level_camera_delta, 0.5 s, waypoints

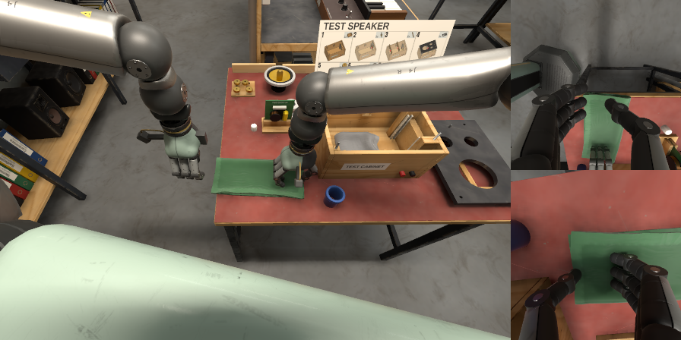R 112 580 337, 0 100 0, -100 0 4, 43, tips 0 -31 145, 23 29 146, 0 30 147, -23 29 147. L -162 493 322, -1 100 0, 7 0 100, 27, tips 0 23 145, 23 -21 147, 0 -22 147, -23 -21 147. Base. Camera 1403, 0 85 53, 100 0 0

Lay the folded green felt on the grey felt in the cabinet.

R500502500500500500489t500505500i500496500m500495500r500495500 L500500500t500500500i500501500m500500500r500500500 B500500500
